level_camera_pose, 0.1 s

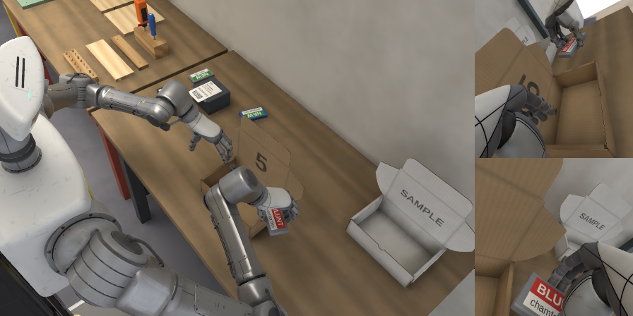R 137 1036 642, 3 100 0, 97 -3 22, 51, tips 13 16 134, 25 82 136, 7 83 135, -11 83 131. L -66 1024 858, 0 100 0, -95 1 30, 104, tips 9 10 133, 25 -112 135, 7 -112 135, -11 -113 132. Base. Camera 1176, 2 77 64, 100 -3 0
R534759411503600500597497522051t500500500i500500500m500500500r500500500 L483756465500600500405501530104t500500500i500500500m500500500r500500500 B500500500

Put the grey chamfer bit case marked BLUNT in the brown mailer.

R524758419502600500592498539036t501523496i499487498m500492498r500496499 L484756465t500499500i500500501
